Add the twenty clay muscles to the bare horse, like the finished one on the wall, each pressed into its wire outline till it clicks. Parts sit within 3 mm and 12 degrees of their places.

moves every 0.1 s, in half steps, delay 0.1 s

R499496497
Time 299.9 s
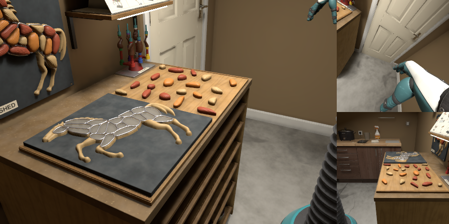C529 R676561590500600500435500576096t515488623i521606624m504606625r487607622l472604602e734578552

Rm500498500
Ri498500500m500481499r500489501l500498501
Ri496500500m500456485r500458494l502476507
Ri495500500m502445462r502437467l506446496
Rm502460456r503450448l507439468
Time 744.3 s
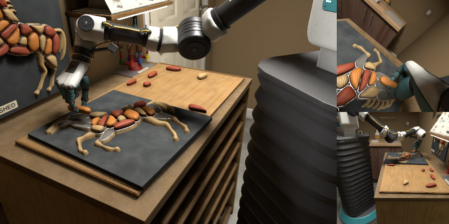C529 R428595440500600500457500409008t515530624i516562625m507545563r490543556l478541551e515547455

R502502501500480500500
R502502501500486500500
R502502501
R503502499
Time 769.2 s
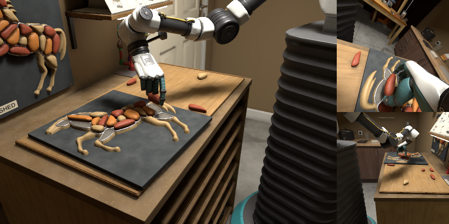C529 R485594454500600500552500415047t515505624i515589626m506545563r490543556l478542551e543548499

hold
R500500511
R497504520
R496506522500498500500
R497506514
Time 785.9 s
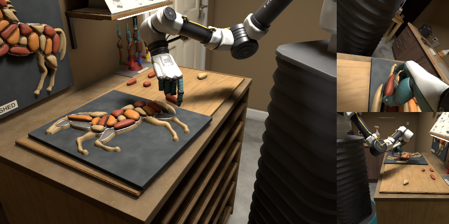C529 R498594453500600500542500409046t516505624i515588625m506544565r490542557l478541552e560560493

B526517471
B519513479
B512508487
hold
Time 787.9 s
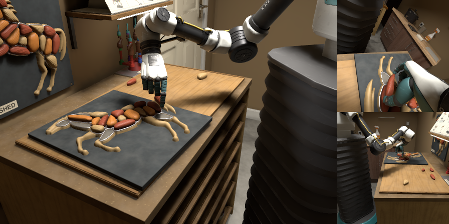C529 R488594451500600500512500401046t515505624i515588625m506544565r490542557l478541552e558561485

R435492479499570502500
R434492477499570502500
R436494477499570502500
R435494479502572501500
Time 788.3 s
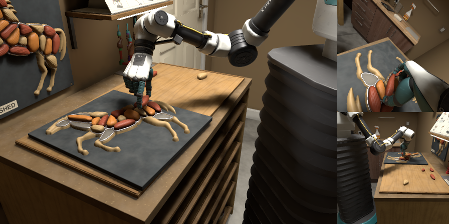C529 R475593447500600500468500405046t515505624i515588625m506544565r490542557l478541552e556563480

R435494479502572501500
R433494478502572501500
R434498477502572501500
R433498478502572501500
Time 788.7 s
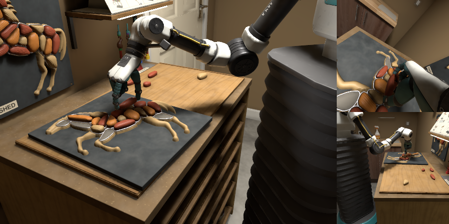C529 R462592443501600500428500430046t515505624i515588625m506544565r490542557l478541552e554566468

R435498479501572503500
R435498479501572503500
R436500477502572501500
R436502477502572501500
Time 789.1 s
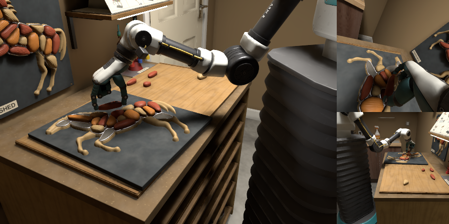C529 R450593440500600499405500470046t515505624i515588625m506544565r490542557l478541552e549567451

R435502479502572501500
R437502480502570501500
R441500480502564501500
R449502482502558501500
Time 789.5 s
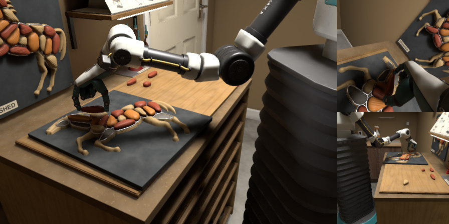C529 R437594436501600499401501516046t515505624i515588625m506544565r490542557l478541552e541562437

R459504484502546501500
R470504488502536501500
R481504493502524501500
R489504496500516500500
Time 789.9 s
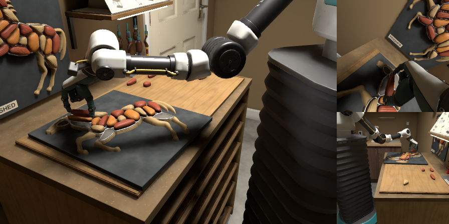C529 R429595433500600500410501543046t515505624i515588625m506544565r490542557l478541552e532554429

R497506497
R499504497
hold
hold
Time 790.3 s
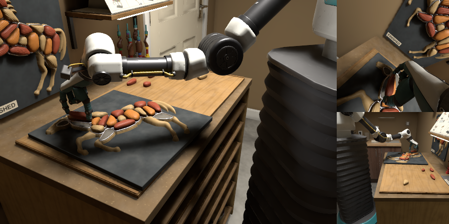C529 R428597433501600500412501547046t515505624i515588625m506544565r490542557l478541552e530551428

hold
hold
hold
R504496500
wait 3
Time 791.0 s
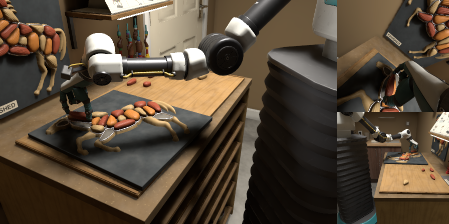C529 R428597433501600500412501547046t515505624i515588625m506544565r490542557l478541552e530551428

R505506498502502501500
R505516498
R505524498
R503522499499500502500
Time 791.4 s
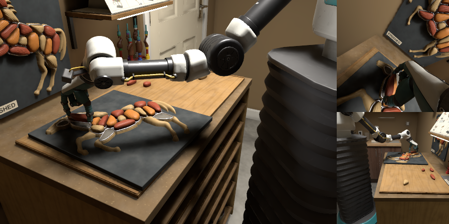C529 R429599433500600500412500548046t515505624i515588625m506544565r490542557l478541552e530552428

R503518499
R504514500
hold
hold
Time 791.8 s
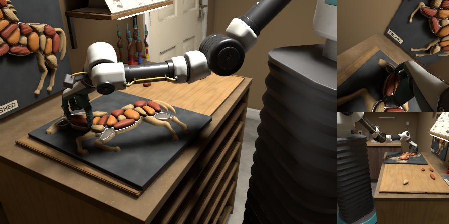C529 R428602433499600500412500548046t516505624i515588625m506544565r490542557l478541552e530552428

hold
R504500500t500505500i500495500
R504498500t500502500i500498500
R504496500t500499500i500501500
Rt500496500i500503500
hold
R504496500
R504488500i499502500
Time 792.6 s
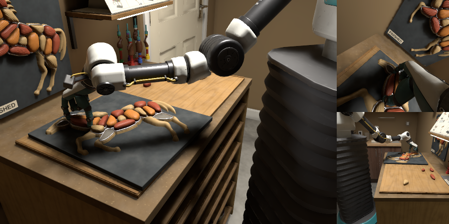C529 R428602433500600500412500548047t517505624i516590625m506544565r490542557l478541552e531552429

R504480500t499495500
R504472500i499502500
R503472499t499495500
Rt500499500i500499500m500499504r500500502l500498502
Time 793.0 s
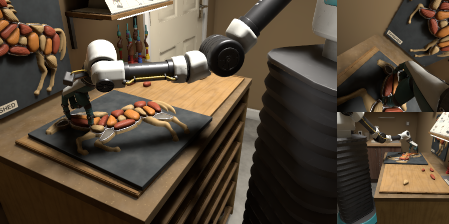C529 R429600433500600500412500548052t516502625i515592625m506544565r490542557l478541552e531552429

Rt499501500i500499500m500500506r501497504l501498503
Rm500500506r500498506l501499505
Rm500500505
Rm500500504r500501503l500500503
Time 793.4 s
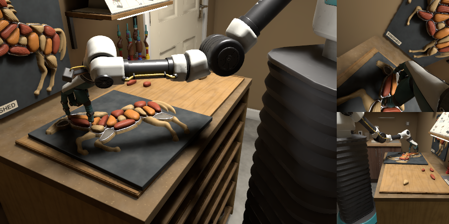C529 R429598433500600500412500548052t515501625i515592625m506544570r490540561l479539555e531552428

R503492499r500500502
R503490499r500500502l500500502
R503488499
R503488497r500500501
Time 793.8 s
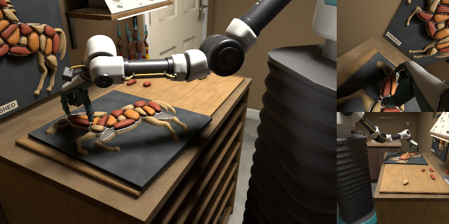C529 R429597433500600500412500548052t515501625i515592625m506544574r490540565l478539558e531552428

R497490501503500503500
R491494507507500509500
R482496514509500516500
R481496516510500519500
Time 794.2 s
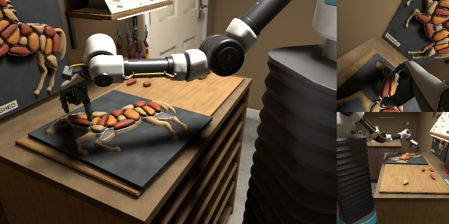C529 R428596434498600502412497548052t515501625i515592625m506544574r490540566l478539559e531552428

R484498513507500516500
R493504508505500508500
R497514503
R500524500
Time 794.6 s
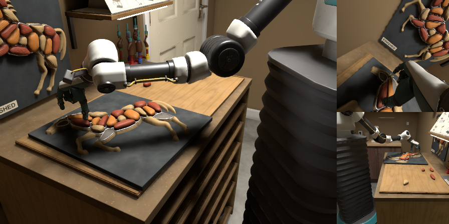C529 R424597437488599506413487548052t515501625i515592625m506544574r490540566l478539559e531553429

R503524499
R505526498t501502500
R504516501t502503500
R497494503
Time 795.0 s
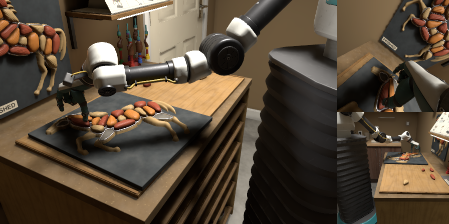C529 R423598437488599506413486548053t514500624i515592625m506544574r490540566l478539559e530552430

R483484511
R459486518t502503501
R458502520
R475518510t499500500
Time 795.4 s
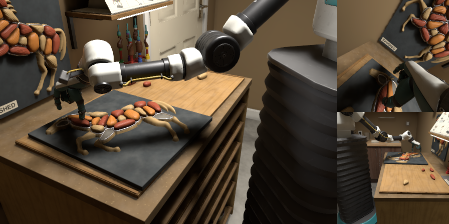C529 R420597439489599507413487548051t515502624i515592625m506544574r490540566l478539559e527549430

R497526501
R507528498t500502500
R511516500t501503501
R516496498
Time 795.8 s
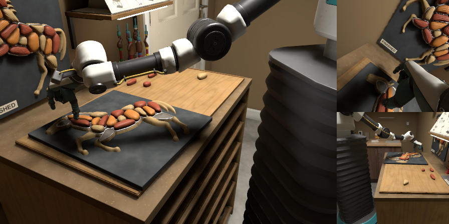C529 R416598439488599506413487547054t514499624i515592625m506544574r490540566l478539559e521542431

R529488492t502503501
R548492482t500501500
R551504479t500499500
R536522484
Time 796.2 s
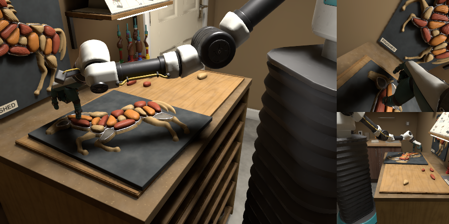C529 R419597439489599506413487548050t516503625i515592625m506544574r490540566l478539559e527549430

R510518495
R494498504
R479488511t500495499
R459490518
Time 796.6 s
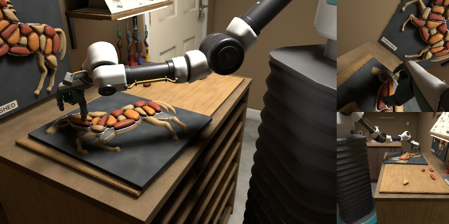C529 R423598437488599506413487548049t515504625i515592625m506544574r490540566l478539559e530551430

R457502518t500499500
R477522508
R503514499t500501500
R519496495t502506501
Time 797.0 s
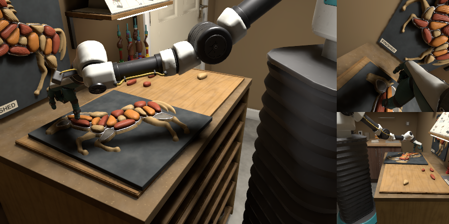C529 R415598440488599507413486548057t514496624i515592625m506544574r490540566l478539559e523544431

R524488492t502506501
R523490492
R518504492t500501500
R513526494t500499500
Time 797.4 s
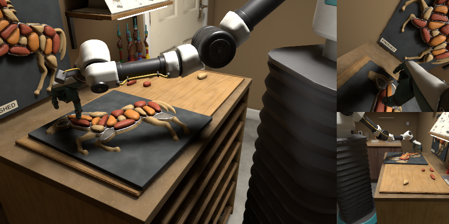C529 R419597439488599507413487548050t516503625i515592625m506544574r490540566l478539559e526548431

R506530496
R507532498t500498500
Rt501498500
hold
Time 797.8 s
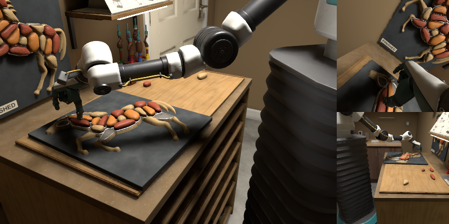C529 R419598438488599506413486548049t514504624i515592625m506544574r490540566l478539559e526547430

R507524498t502497500
R509510499t502497500
R509498499t502496500
R507486498
